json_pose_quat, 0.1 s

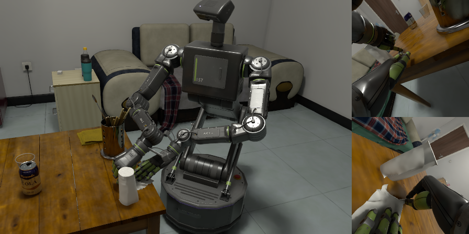R 631 -176 590, 11 -40 -91, 97 -17 19, 0, tips 13 38 126, 17 50 125, 7 45 63, -10 43 56, -22 41 51. L 490 -100 535, 23 -14 -96, -83 48 -27, 29, tips 55 -104 74, 26 -143 97, 4 -153 102, -18 -145 97, -40 -123 85. Camera 1427 360 1323, -84 -33 -43, -39 92 5
{"right": {"position": [0.631, -0.176, 0.590], "rotation": [0.194, 0.761, 0.614, -0.084], "gripper": 0.000, "thumb": [0.013, 0.038, 0.126], "index": [0.017, 0.050, 0.125], "middle": [0.007, 0.045, 0.063], "ring": [-0.010, 0.043, 0.056], "little": [-0.022, 0.041, 0.051]}, "left": {"position": [0.490, -0.100, 0.535], "rotation": [0.064, -0.495, 0.858, -0.120], "gripper": 0.029, "thumb": [0.055, -0.104, 0.074], "index": [0.026, -0.143, 0.097], "middle": [0.004, -0.153, 0.102], "ring": [-0.018, -0.145, 0.097], "little": [-0.040, -0.123, 0.085]}}

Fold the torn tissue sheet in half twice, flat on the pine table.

{"right": {"thumb": [0.016, 0.053, 0.121], "index": [0.019, 0.039, 0.122], "little": [-0.021, 0.041, 0.051]}, "left": {"position": [0.492, -0.099, 0.531], "rotation": [0.065, -0.495, 0.858, -0.120], "index": [0.027, -0.143, 0.097]}}
